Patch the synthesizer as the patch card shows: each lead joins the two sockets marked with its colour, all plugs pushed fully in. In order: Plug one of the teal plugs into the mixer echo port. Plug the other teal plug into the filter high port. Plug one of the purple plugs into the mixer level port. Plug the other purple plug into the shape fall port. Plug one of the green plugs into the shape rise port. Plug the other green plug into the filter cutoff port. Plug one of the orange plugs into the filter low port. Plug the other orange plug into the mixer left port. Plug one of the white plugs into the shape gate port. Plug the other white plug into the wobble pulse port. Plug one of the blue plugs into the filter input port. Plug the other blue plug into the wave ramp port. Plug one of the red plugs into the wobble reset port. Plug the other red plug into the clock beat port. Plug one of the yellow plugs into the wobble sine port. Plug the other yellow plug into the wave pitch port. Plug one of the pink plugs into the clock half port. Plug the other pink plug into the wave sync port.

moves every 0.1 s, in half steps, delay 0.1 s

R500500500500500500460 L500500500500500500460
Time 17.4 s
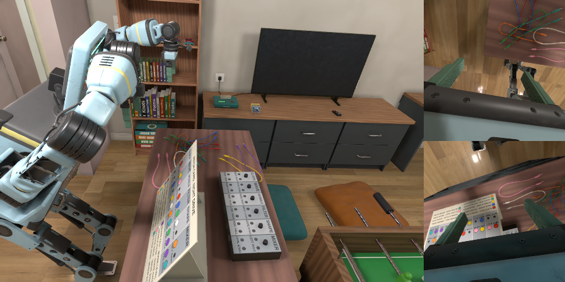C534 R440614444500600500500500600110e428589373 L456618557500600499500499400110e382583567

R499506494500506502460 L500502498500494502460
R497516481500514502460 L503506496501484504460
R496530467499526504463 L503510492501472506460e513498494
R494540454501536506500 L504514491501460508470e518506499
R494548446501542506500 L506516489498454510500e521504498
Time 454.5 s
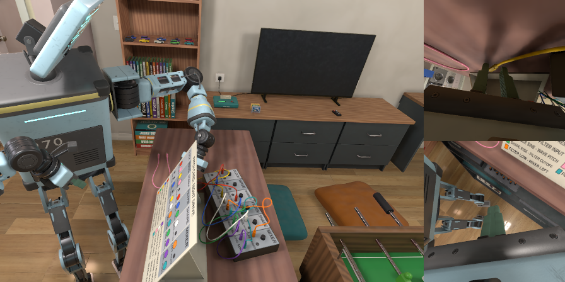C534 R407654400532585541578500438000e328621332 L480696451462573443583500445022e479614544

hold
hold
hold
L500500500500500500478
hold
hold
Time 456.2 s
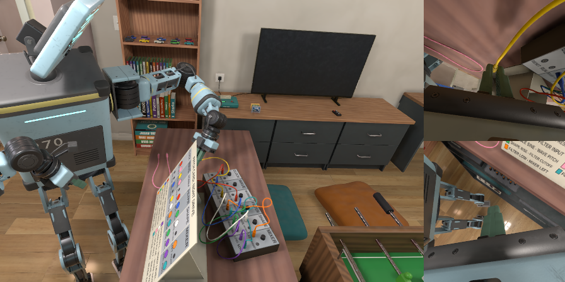C534 R407654400533585541578500438000e328621332 L492680470461584463568499426008e471611551

L565430541523542472500e520492486
L568432536521542468500
L574430529518542465500
L577430521514542464500
L581432506512540466500
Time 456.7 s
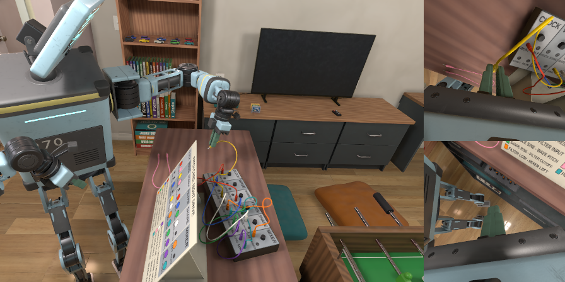C534 R407654400533585541578500438000e328620332 L511660480479597492534500406008e476609547

L584436492510536465500
L584440480506534464500
L587440470503530466500
L586442464502528466500
L585444459500528465500
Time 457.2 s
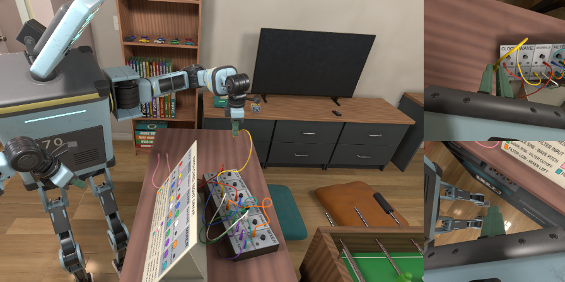C534 R407654400533585541578500438000e328620332 L536641474513599500499500400008e487608536

L580448452499528467500
L577454441497526469500
L571464428494522470500
L561474417494520472500
L551484409495518476500
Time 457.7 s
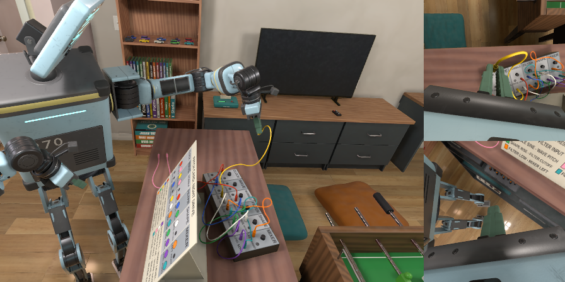C534 R407654400533585541578500438000e328620332 L555631460537593492478500402008e494607526

L542492403493516478500
L523510405491520475500e515500471
L500526418490526471500
L466542458489528475500
L439558499489526483500
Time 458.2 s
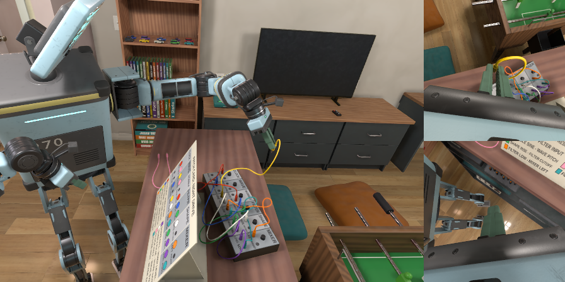C534 R408654400533585541578500438000e328621332 L561633436555580476459501409008e499608516

L425562522490524488500
L422562528492524490500
L427556525492522490500
L436550521493518492500
L451538516495514495500
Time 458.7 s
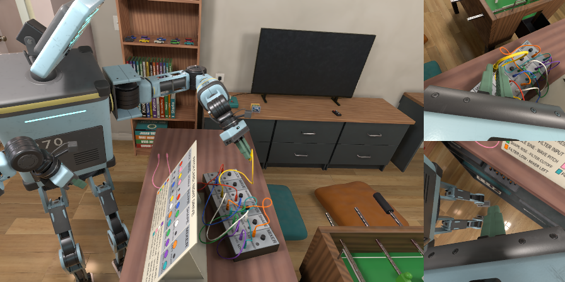C534 R407654400533585541578500438000e328621332 L540650442557570457439501421008e484607539

L467526511495510497500
L482514506
L493506503500502500500
hold
hold
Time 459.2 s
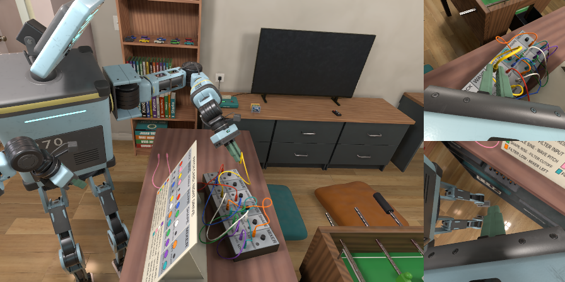C534 R407654400533585541578500438000e328621332 L536653444556568453435500424008e481607543

hold
hold
L496508501500502500500e497508503
L487518503500504500500
L480530506500508500500
L474538508500510500500
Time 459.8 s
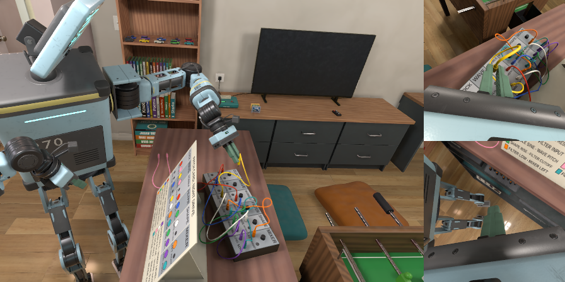C534 R408654400533585541578500438000e328620332 L533657444554568451433500426008e480607544

L471542510500510500500
L472546508500510502500
L476550507500508502500
L483552504
L489548502500502500500
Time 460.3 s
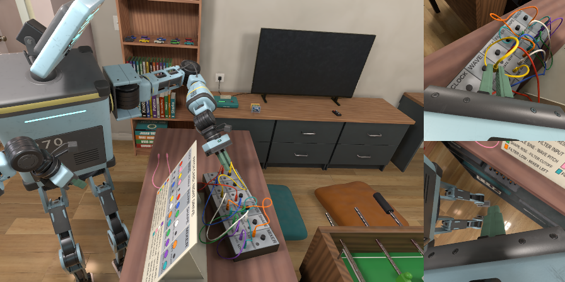C534 R407654400533585541578500438000e328621332 L527669446550568447427500431008e477607546

L494544501
L498534502
L498524500
L500512500
hold
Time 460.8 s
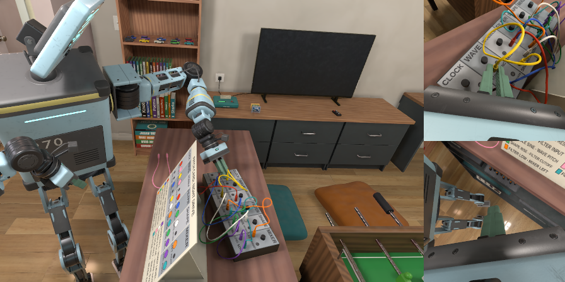C534 R408654400533585541578500438000e328620332 L525678447550568447427500432008e479608544

L500500500
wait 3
L503502503
L505506503
L505508503498500498500
L505508503
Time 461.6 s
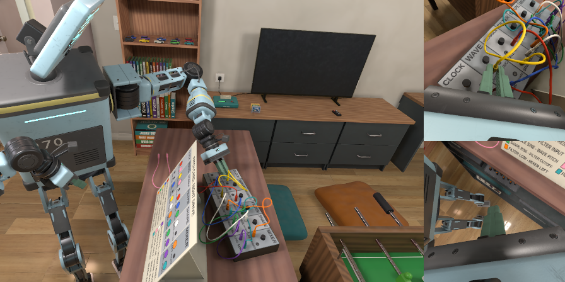C534 R407654400533585541578500438000e328620332 L526679447550568447427500432008e480608544

L503510503
L502510502
L500510500
L500512500
L500516500
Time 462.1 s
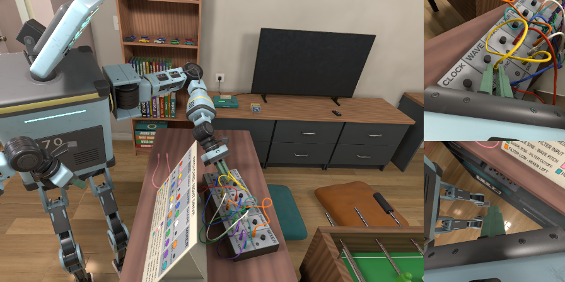C534 R407654400533585541578500438000e328620332 L527681447551567446427501432008e480609544

L502516500
L502518500
L502520500e502510498
L502500500e500498500
L502500500
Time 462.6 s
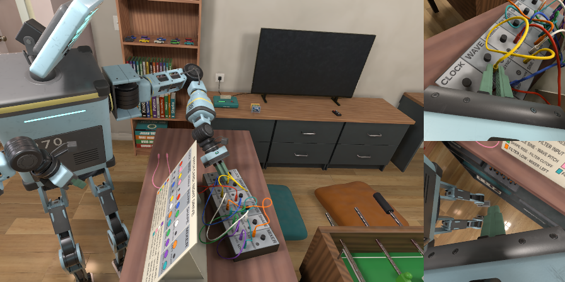C534 R407655400533585541578500438000e327621332 L527682447551567446427500432008e480610543

hold
hold
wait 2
L502502500
L502506500
hold
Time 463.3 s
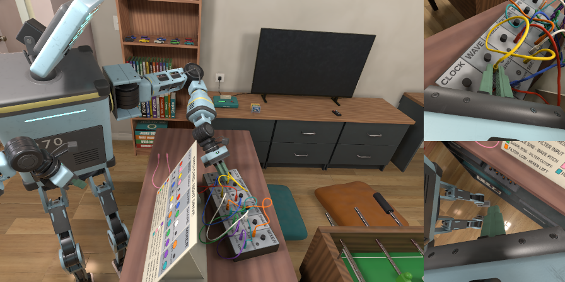C534 R407654400533585541578500438000e328620332 L527682447550568446427500432008e481609543

hold
hold
L502512500
L500516502502500502500
L500522502
L499526504503500505500
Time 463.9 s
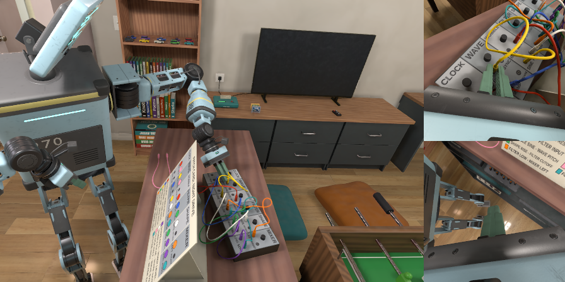C534 R407654400533585541578500438000e327620332 L527682447551567446427501432008e481610543

L499526504
hold
hold
L499530504
L499534504507500508500
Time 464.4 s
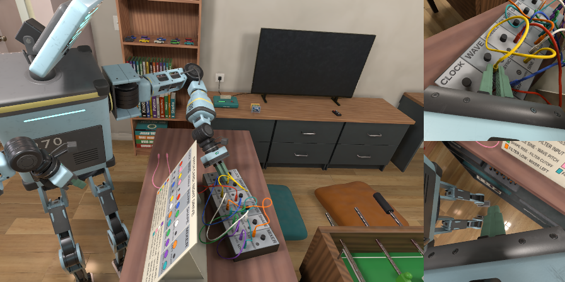C534 R407654400533585541578500438000e327620332 L526683448551566445427501432008e481610543

L499538504
L499538506
L499534506
hold
hold
L499520506
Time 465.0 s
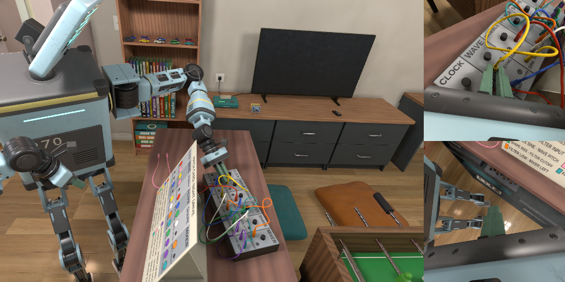C534 R407654400533585541578500438000e327620332 L526684447551566445427501432008e481610543

L499508504507500508510
L499504504505500507509
hold
L499502504
hold
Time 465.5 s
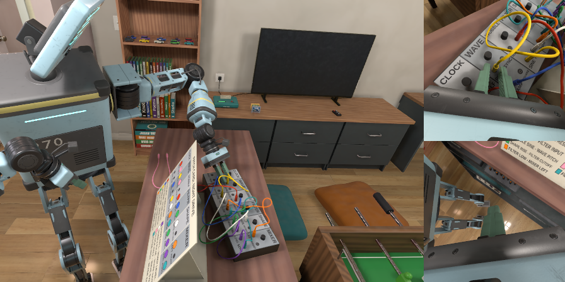C534 R408654400533585541578500438000e328620332 L526684448549569447426500432018e481609543

hold
hold
hold
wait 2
L496484507503500503500
L488464516507500506500
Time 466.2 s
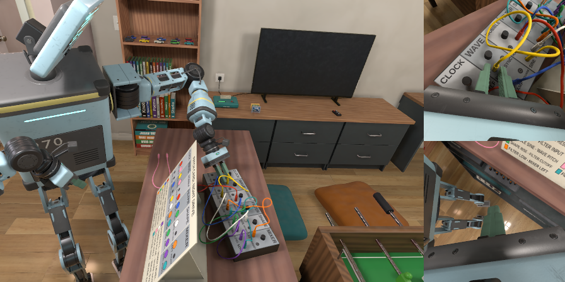C534 R407654400533585541578500438000e328620332 L526684448549570448427500432017e481609543

L481440522508500508500
L476424525512500511500e465470529
L474422527514500511500e466474525
L474430525512500511500e469476522
L479444520508500510500e476482515
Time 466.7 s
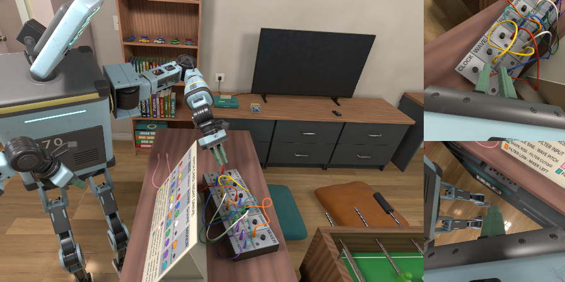C534 R408654400533585541578500438000e328620332 L520664455542580456427501432017e472600550

L485462513507500508500
L494478507
hold
hold
hold
hold
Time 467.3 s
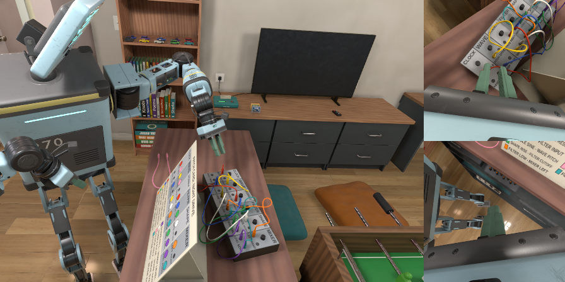C534 R408654400533585541578500438000e328620332 L518658457539582459427500432017e470599551

L492500500492496510500
L486498499481490522500
L484496500469480538500
L482494500460472551500e473512519
L484492500454468557500e473522521
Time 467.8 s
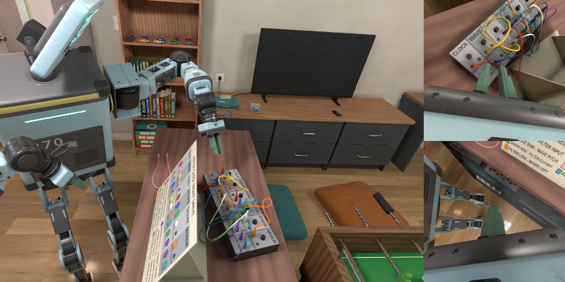C534 R407654400533585541578500438000e328621332 L515657457526581448438473427017e467599553

L487492501454464561500e473526519
L491492504457462562500e476528515
L493492505459462563500
L498490508461460565500
L503492513462458567500
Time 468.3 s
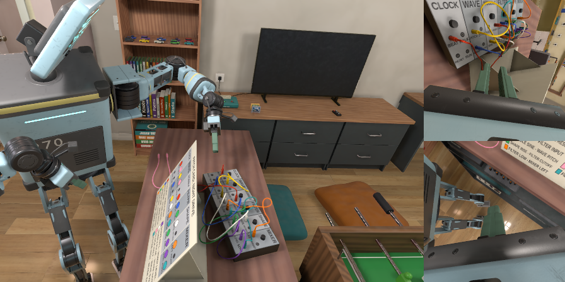C534 R407654400533585541578500438000e328621332 L512655458506561421504421439017e458607559

L509492514463458566500
L513492517465458564500
L518492520470458563500
L521494523470456563500
L525496526470456563500
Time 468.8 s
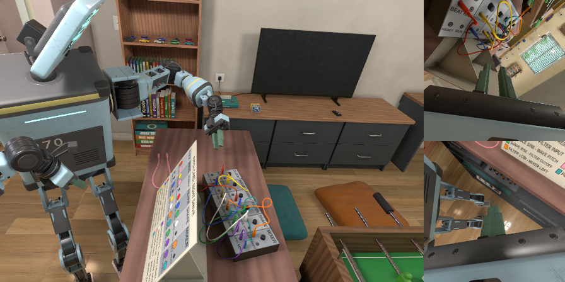C534 R408654400533585541578500438000e328621332 L516653463512538408570431481017e452613562

L528496529472456563500
L532498532474454564500
L531502534474454562500
L533504536474452560500
L533504538476450562519
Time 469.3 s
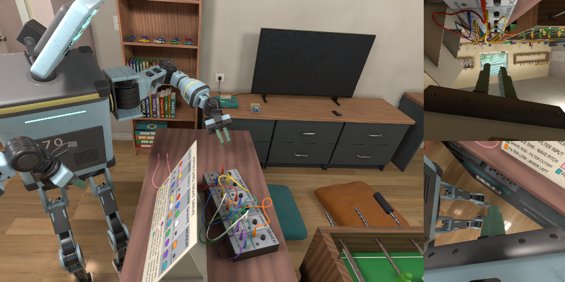C534 R408654400533585541578500438000e328621332 L524652471531528409594479526017e447613564

L529506537476450560500
L528508539477448558500
L526510541477446556500
L520514539479446557500
L514516540479442557500
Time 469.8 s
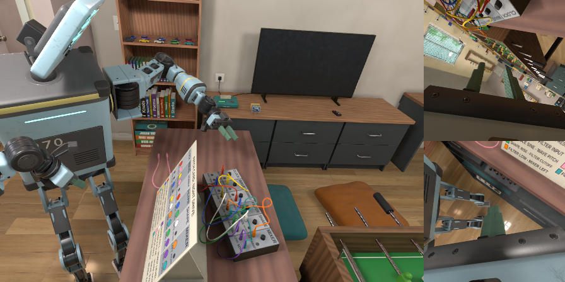C534 R407654400533585541578500438000e328621332 L532655483558537428558543569036e443603565

L507516541481438557500
L502518539484440556500
L494520538484440552500
L484522535487436550500
L476522536491432551500e514458485
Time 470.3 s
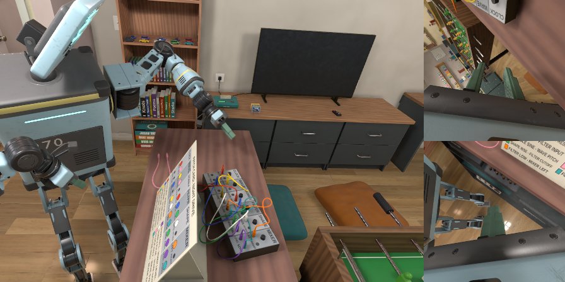C534 R408654400533585541578500438000e328621332 L531660494567561459483567573036e444588562

L468524534495430550500
L458526532498430547500
L448526529500430545500
L441524528505430544500e534490483
L433524526511430541500e543498483
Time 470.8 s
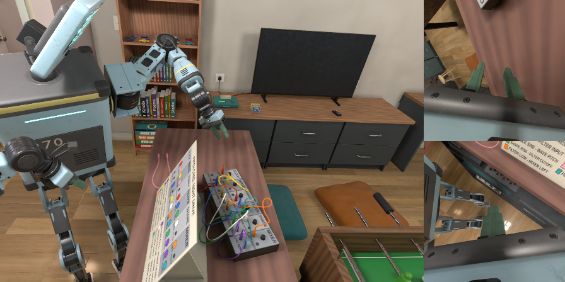C534 R408654400533585541578500438000e328621332 L521666502551586495423548541036e449582558

L425522522516430540500e550502478
L420520519520430539500e559506472
L416520518526430539500e565512467
L413518515533430538500e569522464
L410516511537434537500e570530462
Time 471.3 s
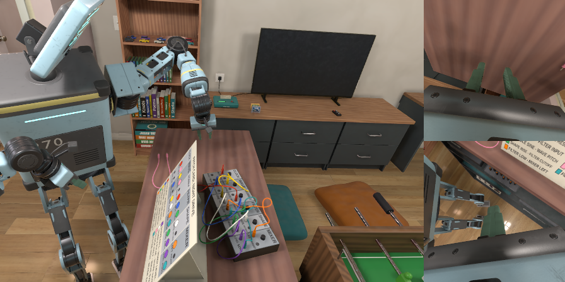C534 R407655400532585541578500438000e328620332 L499672508506594533402512484036e463583551

L408512506538444533500e564530463
L411512505537452529500e552532469
L417510504532464523500
L426508502525474518500
L455506500512486509500
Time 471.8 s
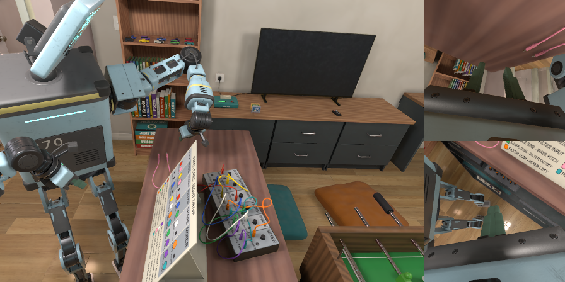C534 R408654400532585541578500438000e328621332 L474675509462575555418500443036e478591543

L486502499503496503500
hold
hold
L493508494500502502500
L482516490502506502500
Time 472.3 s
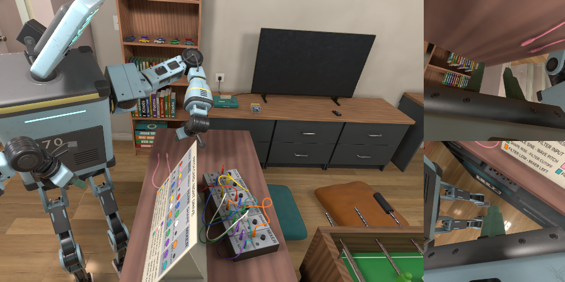C534 R408654400533585541578500438000e328621332 L470675509458572556420500440036e480592541

L473524484503510503500
L466530480503512503500
L462534479505512503500
L462536479505512503500
L466538480503512503500
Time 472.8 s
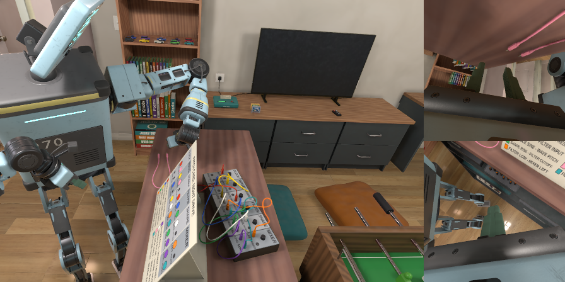C534 R407654400533585541578500438000e328621332 L461683504462568563414500448036e487601535

L471536483504510501500
L480530489504506501500
L487522495502504502500
L492512498
hold
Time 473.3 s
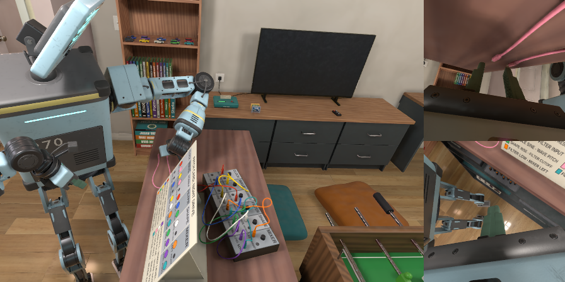C534 R408654400533585541578500438000e328621332 L455691501465565567411499455036e493614527

hold
hold
L500502500500500498487
L500506500500498498500
L500510500
L500510500
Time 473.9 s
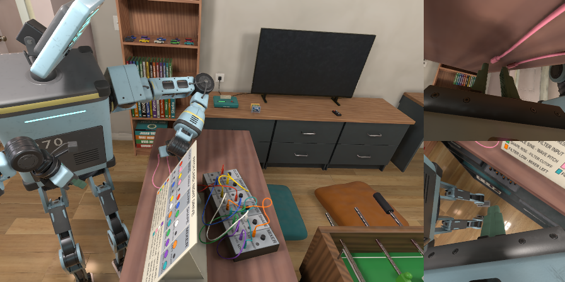C534 R407654400533585541578500438000e328621332 L455692501465566567411500454023e493614527

L500510500
L500510500
L500510500
L500512500
L500512500
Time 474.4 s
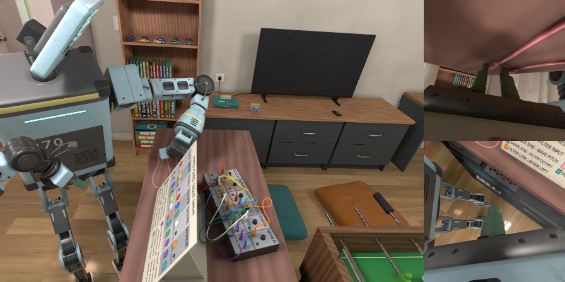C534 R407654400533585541578500438000e328621332 L455696501465566567411500454023e493616526

L500510500
L500500500
hold
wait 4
L500500500500500500477
hold
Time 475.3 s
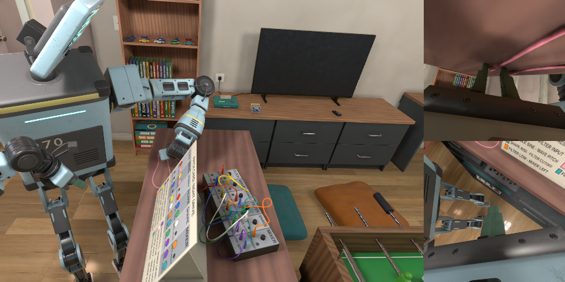C534 R407654400533585541578500438000e328621332 L455696501465566567411500454023e494617526

hold
hold
hold
hold
L511486505498500498500
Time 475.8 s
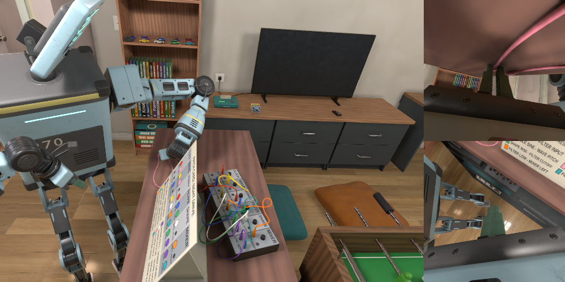C534 R408654400533585541578500438000e328621332 L455696501465566567411500454008e494617526

L525472508495500497500
L543458510491504496500
L557448513487508493500
L566446515483510492500
L575448515479514491500
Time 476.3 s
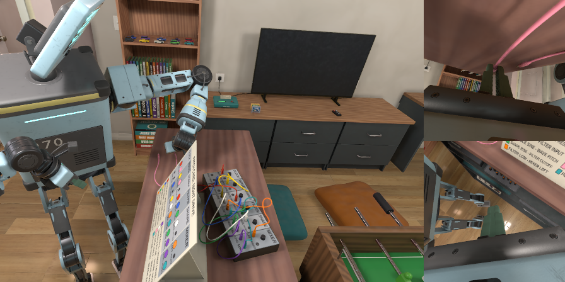C534 R408654400533585541578500438000e328621332 L464687503470571563410500456007e489605532

L579448515477516491500
L581450514475518490500e441440544
L581452512474520490500e438452541
L582454510473520492500e441460536
L583456506471522492500e448474531
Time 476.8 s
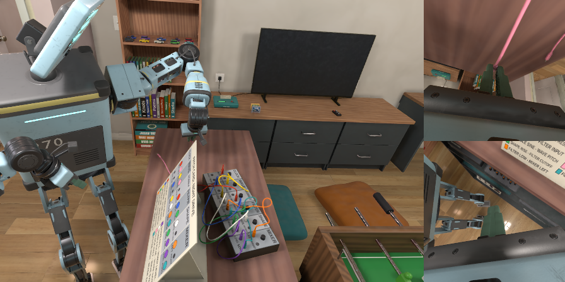C534 R408654400533585541578500438000e328621332 L486673507485586548404500471007e474587544

L586460499471526493500
L590466491468528495500
L591472485468530497500
L592476482467534499500
L591478477467534501500
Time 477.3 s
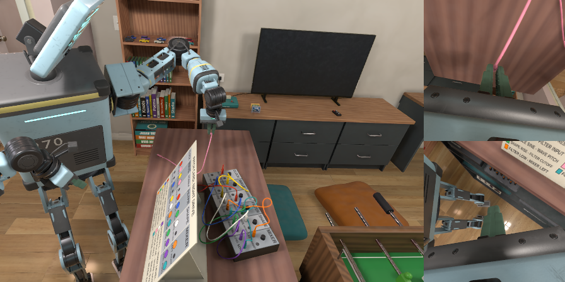C534 R407654400533585541578500438000e328620332 L510663506499597523400500495007e465584550

L590478475465534502500
L588476472464534504500e533542489
L587478470466536507500e546548477
L578484464465538509500
L556494449464540513500
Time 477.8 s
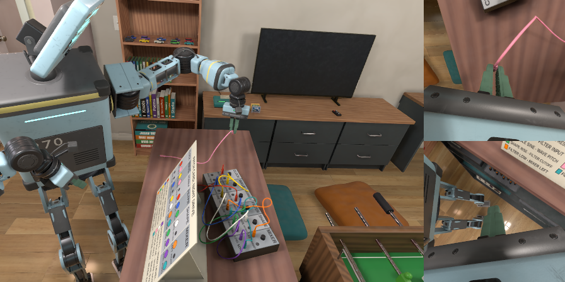C534 R407654400533585541578500438000e328621332 L535656499497600491404499528007e473594548

L531504435464542515500
L501518422467540517500
L476528417471536518500
L463532416473534519500
L459534417477532520500
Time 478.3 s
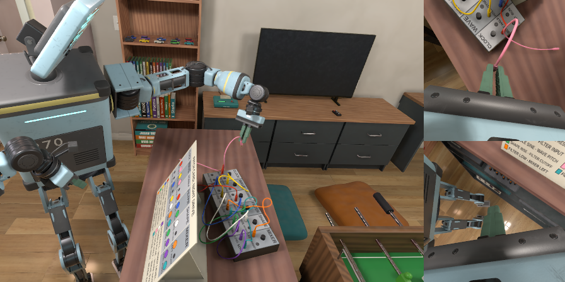C534 R408654400533585541578500438000e328621332 L540659480473590465421500561007e487604536

L458540423481528520500
L456546431484524517500
L459548446489516512500
L462548457494510507500
L470542471497504503500
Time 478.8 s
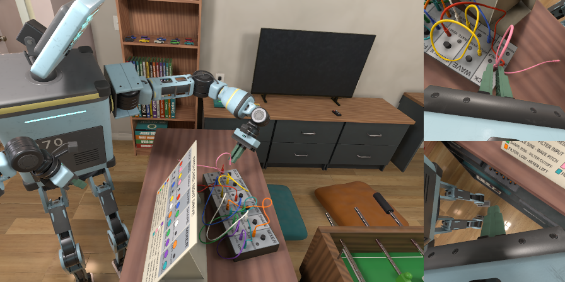C534 R408654400533585541578500438000e328621332 L529671460450577460438500579007e494611525

L480532481
L491516494
L496504499
hold
hold
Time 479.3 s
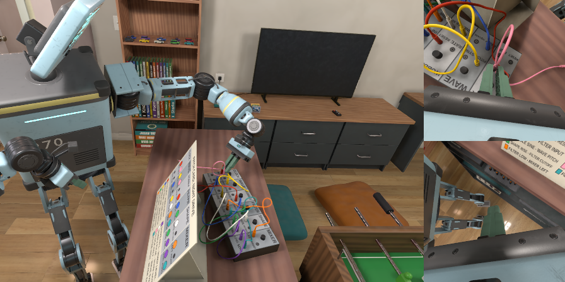C534 R408654400533585541578500438000e328621332 L523678456448576460440501580007e495613524

L505502497
L508504493
L506506493
L503508497502500500500
hold
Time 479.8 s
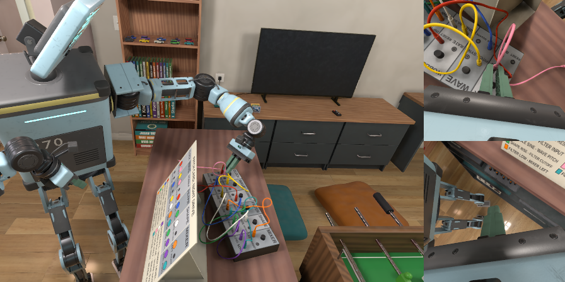C534 R408654400533585541578500438000e328621332 L525679455448576460440500580007e495614523

hold
hold
L500502502498500502500
L500508502
L500510500
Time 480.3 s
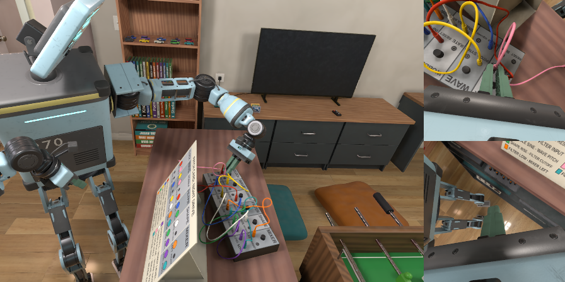C534 R407654400533585541578500438000e328621332 L525679455448575460440500580007e496614522

L500510500
L500510500
L500514500
L500516500500500500500
L500520500
